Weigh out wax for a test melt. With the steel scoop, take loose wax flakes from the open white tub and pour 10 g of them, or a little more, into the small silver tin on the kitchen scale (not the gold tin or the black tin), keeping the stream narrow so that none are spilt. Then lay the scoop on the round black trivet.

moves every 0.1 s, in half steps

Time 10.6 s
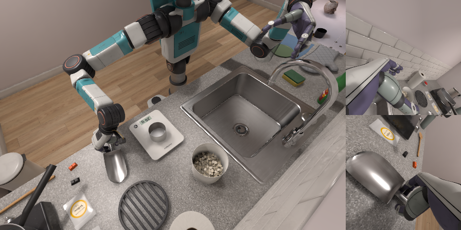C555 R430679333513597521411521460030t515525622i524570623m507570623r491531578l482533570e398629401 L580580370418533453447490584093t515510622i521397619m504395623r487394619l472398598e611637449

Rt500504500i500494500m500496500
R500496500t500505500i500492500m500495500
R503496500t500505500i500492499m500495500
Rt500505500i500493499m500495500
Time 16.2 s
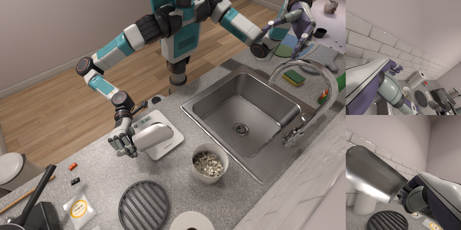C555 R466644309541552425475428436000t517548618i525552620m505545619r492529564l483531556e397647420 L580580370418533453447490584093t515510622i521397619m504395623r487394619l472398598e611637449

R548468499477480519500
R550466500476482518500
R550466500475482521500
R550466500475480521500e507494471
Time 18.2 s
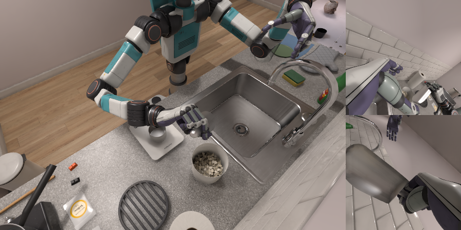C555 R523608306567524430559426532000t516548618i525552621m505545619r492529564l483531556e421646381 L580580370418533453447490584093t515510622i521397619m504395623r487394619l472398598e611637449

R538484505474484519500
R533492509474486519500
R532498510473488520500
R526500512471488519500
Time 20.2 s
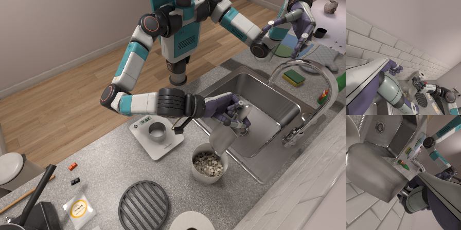C555 R550611316581513443553525581000t517548618i525553621m505544619r492529564l483531556e443635363 L580580370418533453447490584093t515510622i521397619m504395623r487394619l472398598e611637449

hold
hold
R499508498500500497500
R500520497503502495500
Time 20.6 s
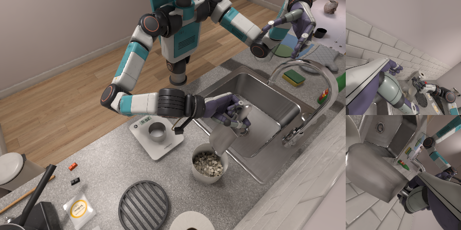C555 R550612315581513443553524581000t517548618i525553621m505544619r492529564l483531556e443636363 L580580370418533453447490584093t515510622i521397619m504395623r487394619l472398598e611637449

R500532494504504492500
R499542493504502489500e497540518
R499548493504502486500
R498548494505502488500
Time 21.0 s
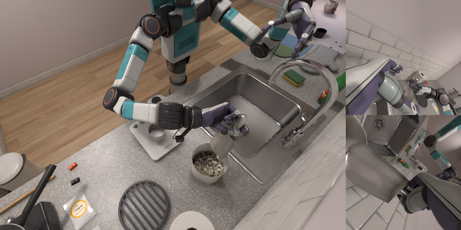C555 R550621314581508441557517580000t517548618i525553621m505544619r492529564l483531556e442644367 L580580370418533453447490584093t515510622i521397619m504395623r487394619l472398598e611637449

R495544497504502492500
R493538498502502493500t507532477m499487491
R493536498502500496500
R493534498500500497500
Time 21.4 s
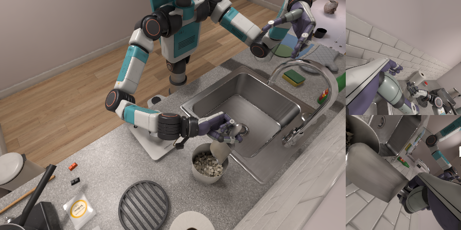C555 R549630313581505441558512580000t517548618i525553621m505544619r492529564l483531556e442650371 L580580371418533452447490584093t515510622i521397619m504395623r487394619l472398598e611637449

R496530498500500500500
R496524498500500503500
R497518500498500504500
R498518501497500505500
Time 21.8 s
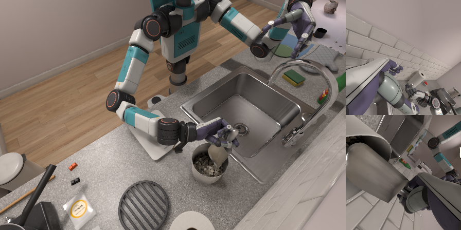C555 R548636312581505441558513580000t517548618i525553621m505544619r492529564l483531556e441652372 L580580370418533453447490584093t515510622i521397619m504395623r487394619l472398598e611637449

R498518501498500507500
R498518501498500507500
R501518502496500508500
R501518502495500509500
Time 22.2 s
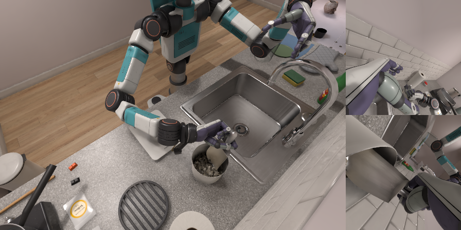C555 R548640312580508441557518580000t516548618i525553621m505544619r492529564l483531556e440652372 L580580370418533453447490584093t515510622i521397619m504395623r487394619l472398598e611637449

R500514500495500512500
R500514500493500514500
R500514500493500514500
R500512500493500516500
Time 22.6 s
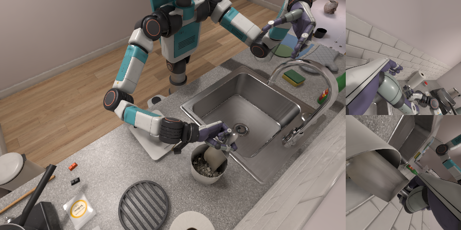C555 R549643312579513440556527579000t516549618i524553621m505544618r492529564l483531556e440649371 L580580370418533453447490584093t515510622i521397619m504395623r487394619l472398598e611637449

R501514502493498516500t507532476m499488492
R503514503493498516500
R501514504493500516500m499489492
R498512504490500516500
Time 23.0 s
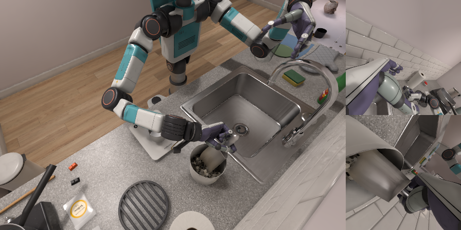C555 R548645312577519439551538577000t516549618i525553621m505543618r492529564l483531556e439646369 L580580370418533453447490584093t515510622i521397619m504395623r487394619l472398598e611637449

R500514503493500516500m499490493
R503514500493500516500i494480490
R503514500493500516500
R501512502493500516500
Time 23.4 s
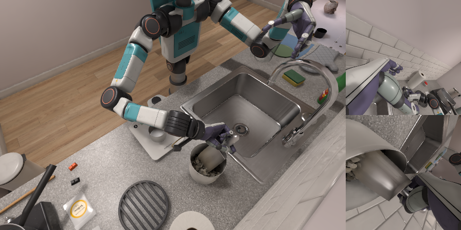C555 R549648312575524438546549574000t516549617i524553621m505542617r492529564l483531556e440643368 L580580370418533453447490584093t515510622i521397619m504395623r487394619l472398598e611637449

R500508503493500514500m499491494
R501506504493500514500m499492495
R504504505494500515500t508531476m499493495
R508500506494500515500
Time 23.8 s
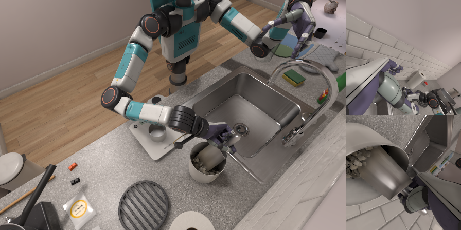C555 R549649313572529437541557572000t516550617i524554621m505541617r492529563l483531556e442641366 L580580370418533453447490584093t515510622i521397619m504395623r487394619l472398598e611637449

R509498508494500515500
R509496508493500514500m499494496
R511494507492500515500i494478489
R511496507493500516500
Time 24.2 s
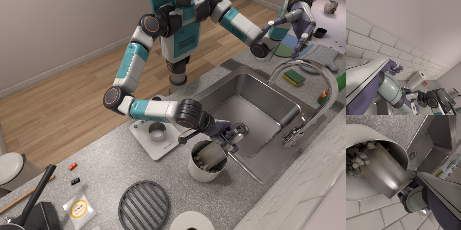C555 R552649314569533435534565568000t516550617i524554621m505541617r492529563l483531556e445639364 L580580370418533453447490584093t515510622i521397619m504395623r487394619l472398598e611637449

R509494505491500518500i494477489
R511494507490500519500m499495496
R515498508490500522500
R518502509489500525500
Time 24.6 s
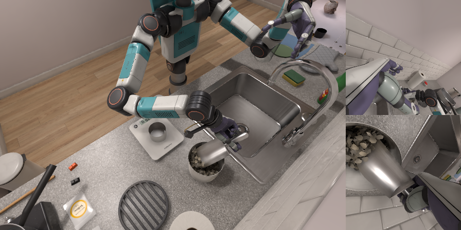C555 R554649315564538433524574563000t516551617i524554621m505542617r492529564l483531556e451637361 L580580370418533453447490584093t515510622i521397619m504395623r487394619l472398598e611637449

R518502509488502526500
R518504509488504526500m499495497
R516506507489504525500
R517506504489502525500
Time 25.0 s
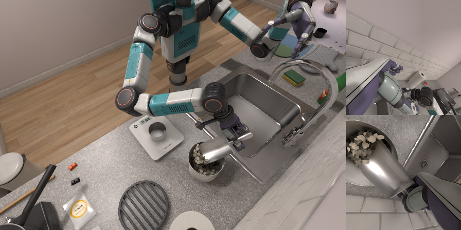C555 R558650317554543428510582556000t517551617i524554621m505542617r492529564l483531556e460635358 L580580370418533453447490584093t515510622i521397619m504395623r487394619l472398598e611637449

R515508503489502527500
R515512503490504532500i493476488
R513514503490506532500
R511512504490506532500
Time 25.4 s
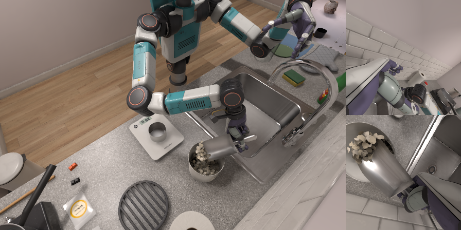C555 R561653317542548423492587549000t517551617i525554621m505542617r492529564l483531556e472632357 L580580370419533452447490584093t515510622i521397619m504395623r487394619l472398598e611637449

R510514499492506530500
R507516496494506531500
R503516497496506529500
R503512497496506529500
